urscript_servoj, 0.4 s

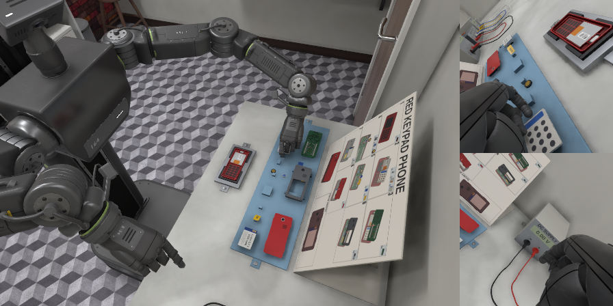R joints -13 122 26 120 95 -57 49, 475 -287 239, 0 0 -100, 100 0 0, 61, tips 13 -11 103, 13 89 104, 5 37 63, -9 34 56, -18 33 50. L joints 86 39 -99 62 130 -66 -78, 592 200 11, 0 0 -100, -2 100 0, 33, tips 13 -8 93, 13 -71 93, 5 -36 62, -8 -34 55, -18 -33 50. Torso joints 610. Camera 702 -399 760, -28 55 -78, 93 37 -7
servoj([-0.2195, 2.1295, 0.4595, 2.0930, 1.6665, -0.9862, 0.8494]) # right
rq_move(62) # right
set_thumb([0.013, -0.011, 0.103]) # right
set_index([0.013, 0.089, 0.104]) # right
set_middle([0.005, 0.037, 0.063]) # right
set_ring([-0.009, 0.034, 0.056]) # right
set_little([-0.018, 0.033, 0.050]) # right
servoj([1.5010, 0.6788, -1.7322, 1.0747, 2.2683, -1.1562, -1.3562]) # left
rq_move(150) # left
set_thumb([0.013, -0.008, 0.093]) # left
set_index([0.013, -0.071, 0.093]) # left
set_middle([0.005, -0.036, 0.062]) # left
set_ring([-0.008, -0.034, 0.055]) # left
set_little([-0.018, -0.033, 0.050]) # left
set_torso([0.610])

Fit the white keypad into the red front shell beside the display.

set_thumb([0.013, -0.010, 0.103]) # right
set_index([0.012, 0.089, 0.104]) # right
set_middle([0.005, 0.036, 0.063]) # right
set_little([-0.017, 0.033, 0.050]) # right
rq_move(177) # left
set_thumb([0.014, -0.013, 0.090]) # left
set_index([0.014, -0.064, 0.092]) # left
